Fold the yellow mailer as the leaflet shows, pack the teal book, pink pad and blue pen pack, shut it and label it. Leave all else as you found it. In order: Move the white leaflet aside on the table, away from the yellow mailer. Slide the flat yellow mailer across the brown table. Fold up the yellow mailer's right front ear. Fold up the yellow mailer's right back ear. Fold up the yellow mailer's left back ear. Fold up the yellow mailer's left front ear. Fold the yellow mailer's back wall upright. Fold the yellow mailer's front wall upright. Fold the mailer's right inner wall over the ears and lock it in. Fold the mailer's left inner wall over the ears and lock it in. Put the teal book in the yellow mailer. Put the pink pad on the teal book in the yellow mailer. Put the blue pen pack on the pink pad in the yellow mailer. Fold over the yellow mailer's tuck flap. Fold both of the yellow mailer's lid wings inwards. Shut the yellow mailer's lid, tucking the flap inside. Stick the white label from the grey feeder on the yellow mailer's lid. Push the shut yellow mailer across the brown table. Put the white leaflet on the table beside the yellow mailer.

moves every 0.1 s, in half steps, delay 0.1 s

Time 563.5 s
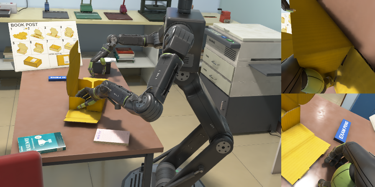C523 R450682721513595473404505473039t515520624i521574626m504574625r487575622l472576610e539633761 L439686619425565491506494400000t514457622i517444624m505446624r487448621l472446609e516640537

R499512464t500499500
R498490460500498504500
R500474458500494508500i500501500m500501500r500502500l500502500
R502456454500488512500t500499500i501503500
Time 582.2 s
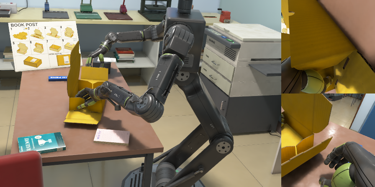C523 R448671706509589455409489461030t515524624i521569625m504569625r487570621l473572609e534625765 L439686619423564491506494400000t514455622i516443625m505445624r487450621l472446609e517641537

R494542488487534486500
R493542486487534486500
R496530488490524490500
R498514494
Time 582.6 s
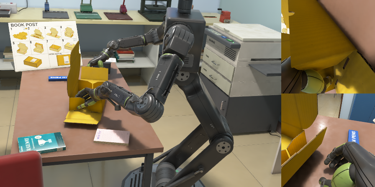C523 R447680703505583444401496486030t515524624i521569625m504569625r487570621l473572609e537629763 L439686619423564491506494400000t514455622i516443625m505445624r487450621l472446609e517641537

R498502498500502500500
R498498498
Rt500499500i500501500m500501500r500501500l500501500
R497498482500500502500
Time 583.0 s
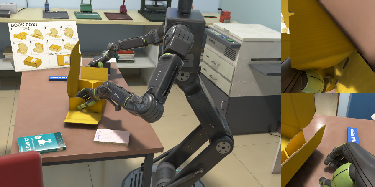C523 R447681703504583444401496487030t515524624i521569625m504569625r487570621l473572609e537630763 L439686619423564491506494400000t514455622i516443625m505445624r487450621l472446609e517641537

R496498458500500508500t500498500i500502500m500502500r500502500l500502500
R498498442498500512500
R498498438499500514500t500498500i500502500m501502500r500502500l500502500
R498494446501498516500
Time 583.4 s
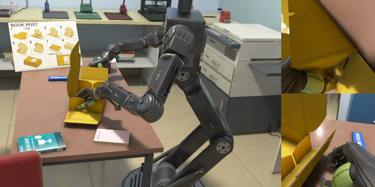C523 R446680694499582443401490487034t514523624i521571625m504571625r487572621l473574609e536632761 L439686619423564491506494400000t514455622i516443625m505445624r487450621l472446609e517641537

R498488458503496522500t501498500i500502500m500502500r500502500l500502500
R499484468505492528500t501497500i501503500m500502500r500502500l500502500
R499482476507490530500
R499480480507490532500t500497501i501504501m500502500r500502500l500502500
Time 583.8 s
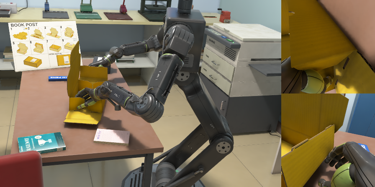C523 R445678686487583445405473483038t515520624i521574625m504574625r487574621l472576609e538637758 L439686619423564491506494400000t514455622i516443625m505445624r487450621l472446609e517641537

R501480482507488534500m500502500l500502500
R501482482505488534500t500498500i500504500m500502500r500502500l500502500
R503484484503488534500i500502500r500501500
R503486484501486534500i500502500m500501500r500501500l500501500
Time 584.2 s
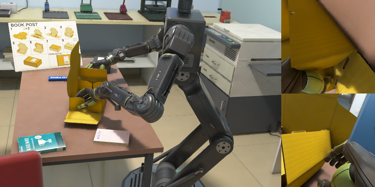C523 R445674683471580447416452474044t515517624i521577625m504576625r487576621l472578609e540637758 L439686619423564491506494400000t514455622i516443625m505445624r487450621l472446609e517641537

R503488484499484532500t500499500i500503500m500501500r500501500l500501500
R503492484499486532500
R505492486497486532500i501502500m500501500r500501500l500501500
R507492484497484530500
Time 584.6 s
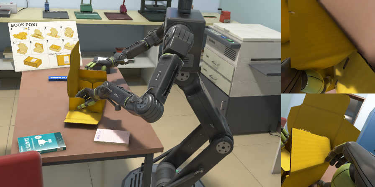C523 R446671680456569443436431465047t515517624i520579625m504577625r487577621l472579609e534628763 L439686619423564491506494400000t514455622i516443625m505445624r487450621l472446609e517641537

R505492484499482530500
R503496482503482528500i501499500
R499498480507480524500
R495498480511476520500
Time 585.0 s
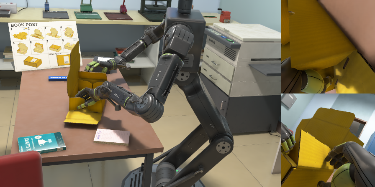C523 R447669677450561438455421458047t515516624i521579625m504577625r487578621l472580609e530626763 L439686619423564491506494400000t514455622i516443625m505445624r487450621l472446609e517641537

R493500478517474513500i500499500
R491504478520474511500i500499500
R489504478524476509500m500499500
R489506478526478509500i500498500
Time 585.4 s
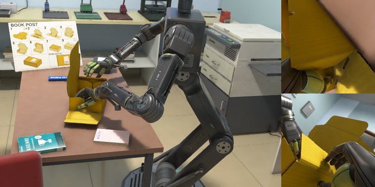C523 R446670673455563437473423442046t515516624i521578625m504577625r487578621l472580609e521622762 L439686619423564491506494400000t514455622i516443625m505445624r487450621l472446609e517641537

R491506478528482511500t500501500i500499500r500499500l500499500
R495508480531488513500t500504500i500498500r500495500l500495500
R495508480533490513500t500508500i500497500m500498500l500495500
R495508486524494509500t500507499r500496500
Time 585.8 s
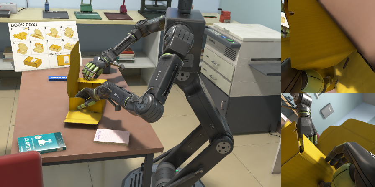C523 R445671670456572446487436425044t515518624i521578625m504576625r487575621l472577609e513616760 L439686619423564491506494400000t514455622i516443625m505445624r487450621l472446609e517641537

R496502492512498504500t500506499i500494499m500498499r500497500l500497500
R498502494i500496499
Rt500504500i500497500
Rt499502500i500498500
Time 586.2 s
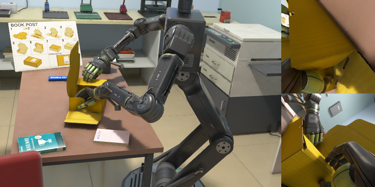C523 R444672669455575452490442419040t515520624i520576625m504574624r487571621l472573609e511613760 L439686619423564491506494400000t514455622i516443625m505445624r487450621l472446609e517641537

R498500494500498500500m500500501
R496504490512498502500t500505499i501496499 L500526492498498508500
R494510488526496503500i501496500 L500524492498498510500
R494512488534494503500t500506499i500496500m500498499r500499500l500499500 L500522494498500512500
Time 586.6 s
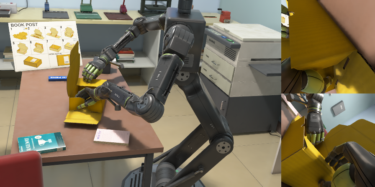C523 R444672669455578456492447415040t515520624i521575625m504574625r487571621l472573609e510612760 L439686619423563491507494400000t514456622i516443625m505445624r487450621l472446609e518641537

R494512488536494503500i500497500 L500522494498500512500
R494514488536494503500m500499500 L502520494499500514500
R494516492534494503500 L502520496499500516500
R496516494530494503500t500505500 L502518496501500516500
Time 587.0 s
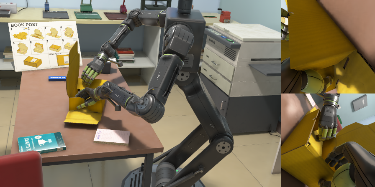C523 R443675668455586475497471404036t515522624i521573625m504573625r487570621l472572609e500600756 L439686619422562491507493400000t515456622i516443625m505445624r487450621l472446609e518642537

R498516496526496501500t500505500m500499500r500499500l500499500 L502518496501500516500
R498516496522498501500t500506500i500497500m500498500
R498516498518500501500t500507499i500496500m500498500r500498500l500498500
R498516498514502499500t501508499i500495500m500497500r500498500
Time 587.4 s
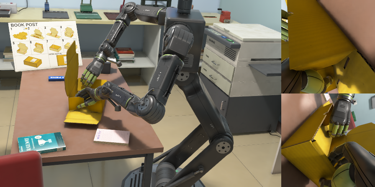C523 R442678669453588490500489401032t515524624i521572625m504571625r487569621l472571609e492591749 L439685619421560491507494400000t515456622i516443625m505445624r487449621l472446609e519642537

R500516498512502500500t501509498i500495499m500497499r500498500l500498500
R500516496508500500500t501509498i500494499m500497499r500498500l500497500
R502518498504500500500t502510498m500497499r500498500
R502518500t502510498i500496500
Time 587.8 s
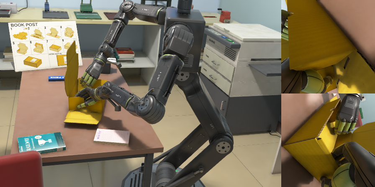C523 R442681669452588497499496400025t514528623i521567624m504568624r487566621l472568609e489588745 L439685619421560491507494400000t515456622i516443625m505445624r487449621l472446609e519642537

R502518504t503512498i500495500m500498500r500499500
R502514508t503512497i500493499m500498500r500499500l501499500
R502510512t503513497i500491498m500497500r500498500l501498500
R502508510t503512497i500489498m500495499r500498500l500498500
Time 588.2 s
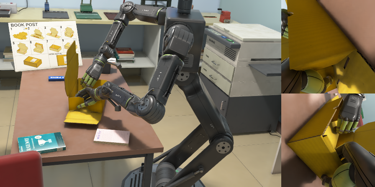C523 R442682671452588497499496400020t514533623i520568625m504567624r487565621l472567609e489589746 L439685619421560491507494400000t515455622i516443625m505445624r487449621l472446609e519642537

R502506506t504511497i500488497m500493498r500498500l500498500
Rt504512497i500486497m500492498r500497499l500498500
R502504504t504513496i500486496
R502502504t505515495i500486495m500492497r500497499
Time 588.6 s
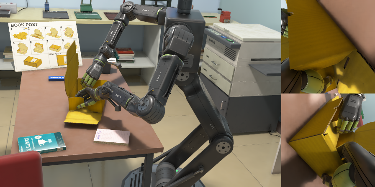C523 R442682671452588497500496400016t513535622i521566625m504565625r487563621l472564609e490589746 L439685619421561491507494400000t515455622i516443625m505445624r487449621l472446609e519642537

Rt505516495i500485496l500499500
Rt505517494i500484495m500491497
Rt505518493i499484495l500499500
Rt505519493i499483495m501490497r501497499l500499500
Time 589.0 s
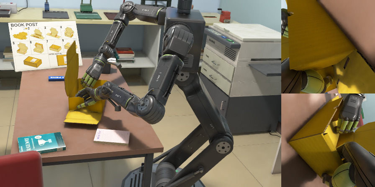C523 R442682671453588497500497400014t514535623i521565625m504564625r487563621l472563609e490589746 L439685619421560491507494400000t515455622i516443625m505445624r487449621l472446609e519642537

Rt505520492i499483494m501490496
hold
Rt506522491i499482493
hold
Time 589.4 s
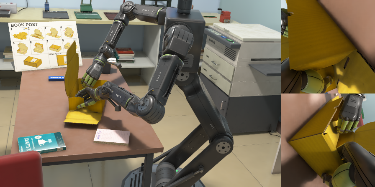C523 R442682671453588497500497400013t514536622i521565625m504564625r488562621l472562609e490589746 L439685619421561491507494400000t515455622i516443625m505445624r487449621l472446609e519642537

Rt506523490i499482493m500489495r500497499
Rt506525489i499480493m500488495l500499500
R500500502t507526489
R500498502t507527488i500479492m501487494r500496499l500499500
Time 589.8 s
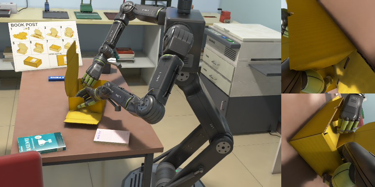C523 R442683671453588497500497400012t514536622i520564625m504563625r488562621l472562609e490589746 L439685619421561491507494400000t515455622i516443625m505445624r487449621l472446609e519642537

hold
hold
R500498498
R500496494t506524490i499482494l500499500
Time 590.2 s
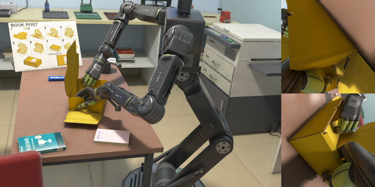C523 R442682672453588497500497400012t515537622i521564625m505563625r487562621l472561609e489589746 L439685619421561491507494400000t515455622i516443625m505445624r487449621l472446609e519642537

R502496492t506519493i499485495m499489495r500497499
R502494490t504513496i499490497m499492497r500498500
R502494488t501505498i500497499m500498499r500499500
R502496488t500502499i500501500m501502500r500501500l500501500
